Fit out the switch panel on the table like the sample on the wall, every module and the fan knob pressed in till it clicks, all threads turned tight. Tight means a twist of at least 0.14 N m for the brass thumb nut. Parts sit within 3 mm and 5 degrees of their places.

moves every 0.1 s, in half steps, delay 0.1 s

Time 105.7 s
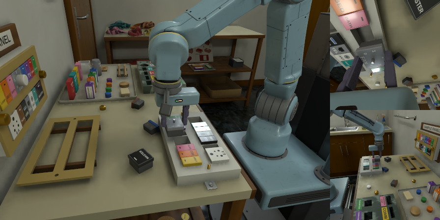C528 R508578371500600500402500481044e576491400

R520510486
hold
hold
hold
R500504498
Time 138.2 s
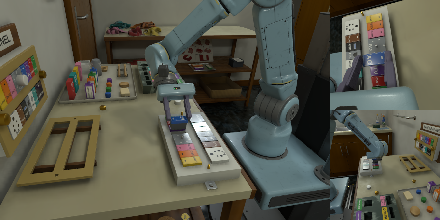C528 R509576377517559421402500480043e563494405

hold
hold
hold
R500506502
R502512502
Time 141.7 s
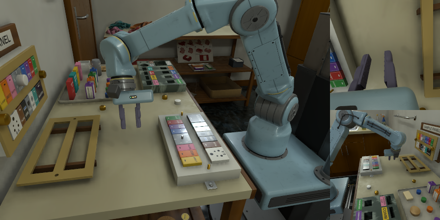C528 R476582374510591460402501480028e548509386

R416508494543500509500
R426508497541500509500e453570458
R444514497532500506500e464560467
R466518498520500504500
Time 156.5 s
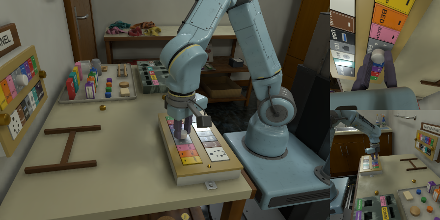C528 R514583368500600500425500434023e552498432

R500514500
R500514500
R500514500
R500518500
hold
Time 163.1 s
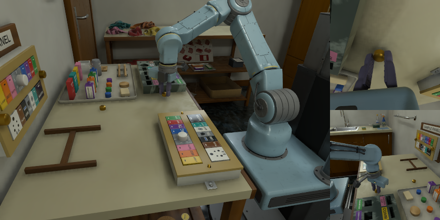C528 R506590448499600501584501445021e571517492

R516454454500480500500e504482482
R522472432500470498500e492486481
R528484415500462498500e479490477
R529492409500460500500e471492476
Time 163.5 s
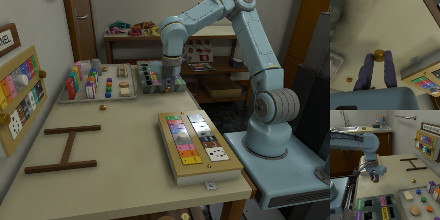C528 R510581434500600501593501464021e571512486

R532496405500458500500e465494474
R532498403498456500500
R529502413498458500500
R526504420500462500500
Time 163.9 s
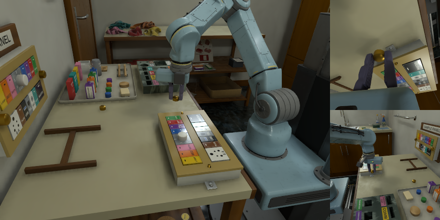C528 R516581416499600500600501491021e565511481

R519508440500470500500
R513512461500480500500
R504510482498490500500e478508497
hold
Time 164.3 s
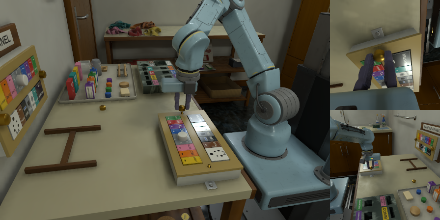C528 R520583405499600501599501511021e558510475

hold
hold
R502502500
R504504498
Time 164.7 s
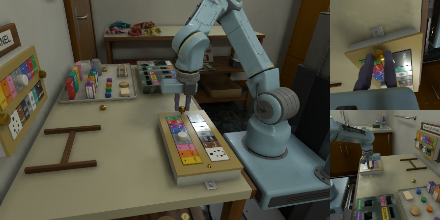C528 R520583405499600500599501511021e557511476

R502506498502500498500
R500506500
R500506500500500500500
R500506500498504500500
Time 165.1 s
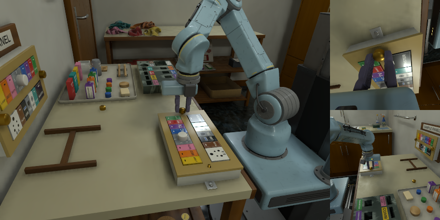C528 R521584405499600501599500511021e556511475

R500504498500528500500
R500504496500556500500
R499504494500580500500e513480477
R499504492500600500500
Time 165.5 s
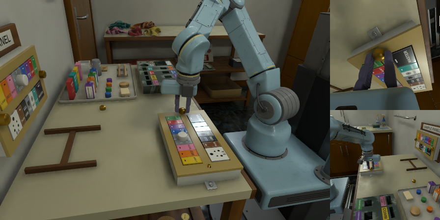C528 R520584404499600500597501475021e558508472

R497504494500610500500
R497504494500612500500e523466456
R495502495500612498500
R495502495500614498500
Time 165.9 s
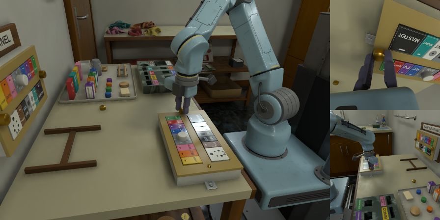C528 R519584402499600500549501413021e563501463

R494502497500614500500
R494502499500614500500e525472447
R494502501500614498500
R496502503500614498500
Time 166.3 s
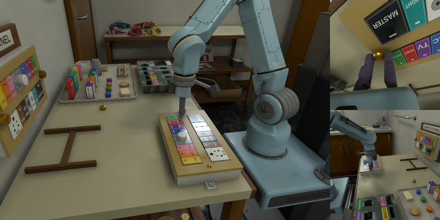C528 R517584402500600501469500405021e569494452

R496502503500614500500
R497502506500614500500
R497502506500614500500
R499502506500614500500
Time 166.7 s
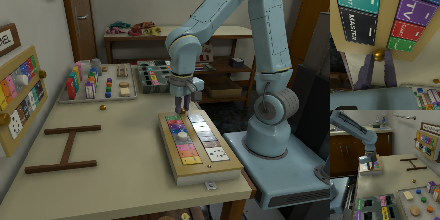C528 R515585404500600501409500459021e574490441

R501500506500614500500
R503500506498612500500
R505500507498612500500
R505500505500612500500
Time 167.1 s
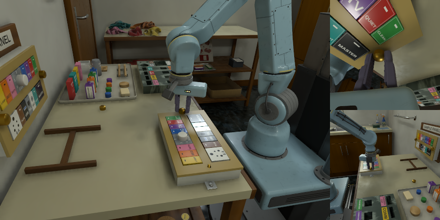C528 R515585406500600501405500530021e576489436

R507500505500614500500
R508500503500610500500e517496474
R506500501500572502500e513496479
R502500498500528502500
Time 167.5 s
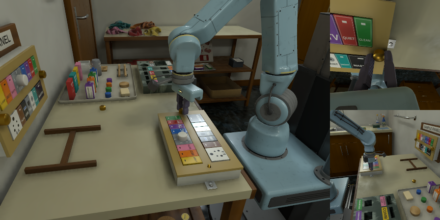C528 R517585407500600501456499590021e580488431

hold
hold
R500500500500500500510
R498500500500494500508
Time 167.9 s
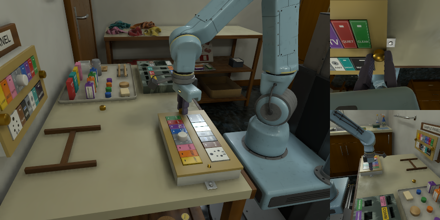C528 R517585407500600501459499591021e580487430

R496500500498472500500
R494500497498444500500
R493500495500414500500
R491502493500396498500e481508520
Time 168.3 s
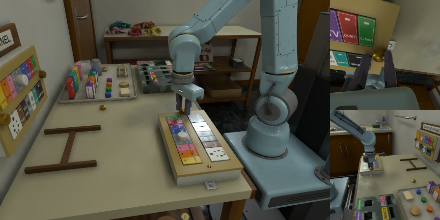C528 R516585407500600500427500569029e578488433

R493502489500388498500
R495500487500388500500
R499498488500388500500
R501500488500388500500e482508532
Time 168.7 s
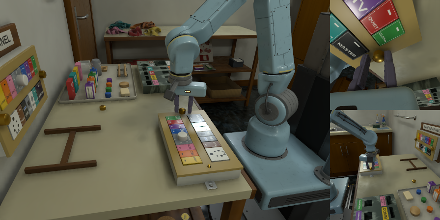C528 R515585404500600501400500492029e575490439

R503502488500386500500e482510534
R507502489500386498500
R509500491500386498500
R509500493500386500500
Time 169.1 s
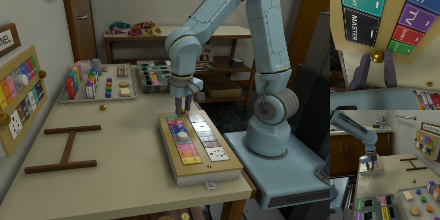C528 R516585402500600501440501420029e570493448

R511500495500386500500
R512500497500388500500
R514500500500386500500
R512500503500386498500
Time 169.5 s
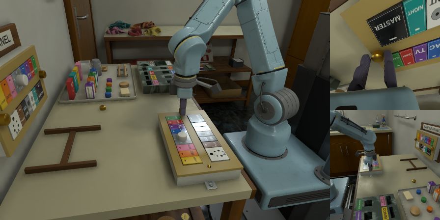C528 R518585401500600501510501400029e566497456

R511500505500386498500
R509502507500386500500e471538553
R509502509500390500500e474538549
R505500511500392498500e477536544
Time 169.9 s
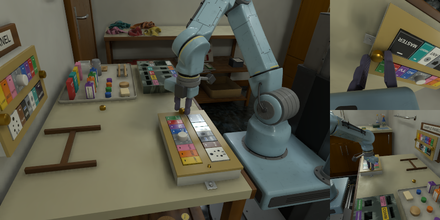C528 R521585403499600501581501442029e561504467

R505500511500396498500e479534538
R501500512500398500500e482532534
R499500512500398500500e482530532
R497500510500400498500e483528526
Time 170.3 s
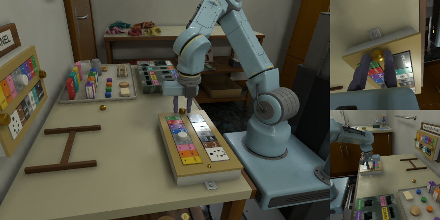C528 R521585405499600501597500525029e555513477

R495502509500400498500e483528524
R493500509498402500500e485526522
R491500507498402500500e486524518
R491500507500402498500e484524514
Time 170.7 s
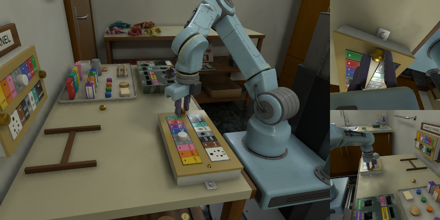C528 R520585407500600500562500578029e552517481

R492500503500404498500e483522510
R494500501500434500500e487514505
R496500498500474500489
R498500496
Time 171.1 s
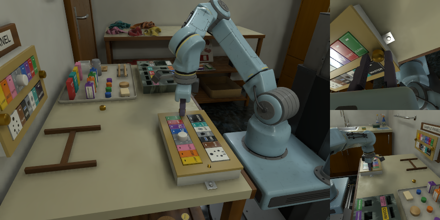C528 R518585408500600500510500599029e549522483

hold
R500500498
R500500498500502500500
R502500498500522500494
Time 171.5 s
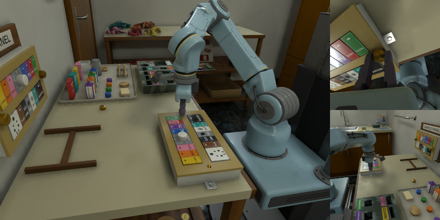C528 R518585407500600501510499599021e549522482

R504500498500550502500
R506500497500576502500e513484493
R507500495500592500500
R507500493500598500500e514478486
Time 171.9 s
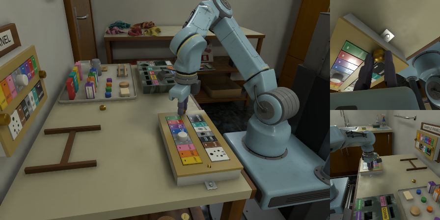C528 R519585407500600500549500587021e550519481

R505500493500600500500e516478484
R505500493500598500500e516476482
R503500492502598502500e517472478
R501500490502602502500e517470472
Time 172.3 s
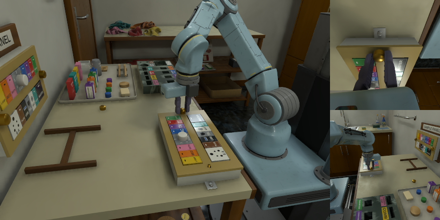C528 R520585405500600500595500531021e554515478

R499500492500604500500e520468470
R499500492500604500500e522468468
R497500492502604500500e522466466
R497500494502606500500e523468460
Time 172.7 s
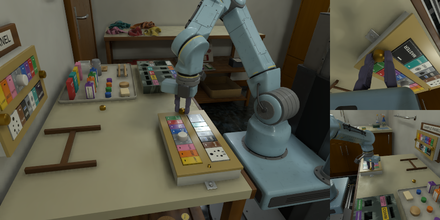C528 R520585403500600500590500456021e558508472

R495500493502610500500
R493500495500612500500
R492500497500612500500
R492500499502614500500e526468449
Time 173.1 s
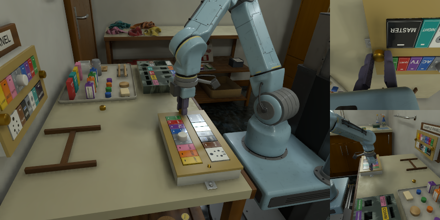C528 R518585402500600500519500402021e565499460

R492500501502614500500
R494500503502614500500
R494500503502614500500
R495500505500614500500
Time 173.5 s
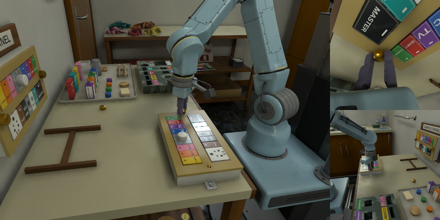C528 R516585403500600501439500421021e570493448

R497500508500614500500
R499500508500614500500
R501500508500614500500
R501500508500614500500
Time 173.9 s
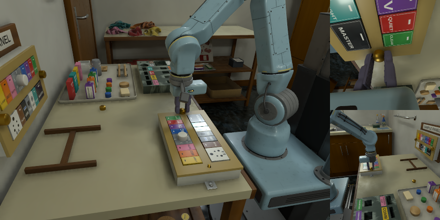C528 R515585404500600501401500484021e574490441

R503500506500612500500
R505500507500614500500
R507500505500612500500
R507500505500610502500
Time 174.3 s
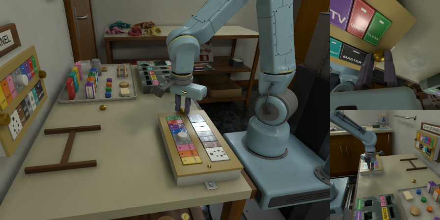C528 R516585406500600501423500563021e577489435

R506500503500578502500
R502500500500536500500
R500500498500510500500
hold
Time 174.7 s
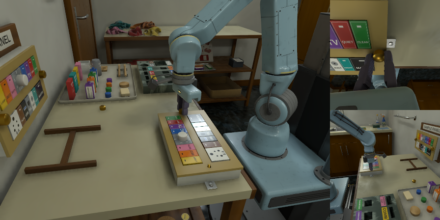C528 R517585407500600501459500591021e579488432

R500500498500498500510
R500500500500498500507
hold
R496500500500482500500e498500498
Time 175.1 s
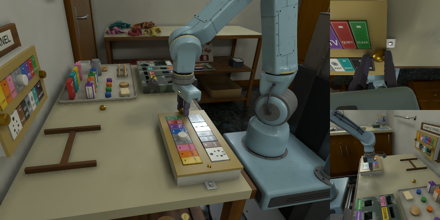C528 R517585407500600501459499591028e580488432

R494500499500454500500
R492500497500424498500
R493500495500402498500
R493500491500390500500e483506522
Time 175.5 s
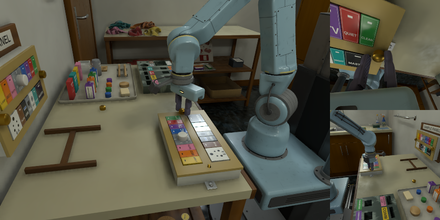C528 R515585407500600501420500560028e577489435

R495500487498386500500e483506524
R497500488500386498500e481508528
R499500488500388498500
R503500488500386500500
